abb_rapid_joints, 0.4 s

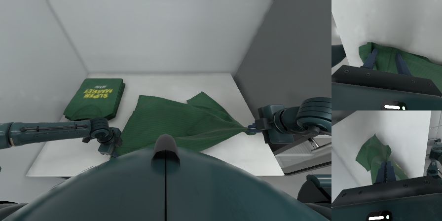R joints 108 93 -125 141 -122 67 145, 335 -326 1006, 37 0 -93, -93 0 -37, 4. L joints 59 56 -102 113 56 -63 -31, 330 237 815, 0 -1 -100, 99 -14 0, 50. Torso joints 492. Base. Head 0 52. Camera 104 0 1413, 62 0 -79, 0 -100 0
T_ROB_R: MoveAbsJ [108.0,92.9,-125.4,141.4,-122.3,66.6,145.3], vmax, fine, tool0;
T_ROB_R: g_MoveTo 4.2;
T_ROB_L: MoveAbsJ [58.8,55.9,-102.3,112.6,56.2,-63.2,-31.5], vmax, fine, tool0;
T_ROB_L: g_MoveTo 50.1;
Set_torso [492.5];
Set_base [0.0,0.0,0.0];
Set_head [0.0,52.0];

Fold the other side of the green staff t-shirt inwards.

T_ROB_R: MoveAbsJ [96.3,98.0,-123.4,141.9,-128.4,61.8,143.2], vmax, fine, tool0;
T_ROB_R: g_MoveTo 6.6;
T_ROB_L: MoveAbsJ [58.6,55.9,-102.3,112.4,56.1,-62.9,-31.5], vmax, fine, tool0;
Set_base [0.0,-0.1,0.0];
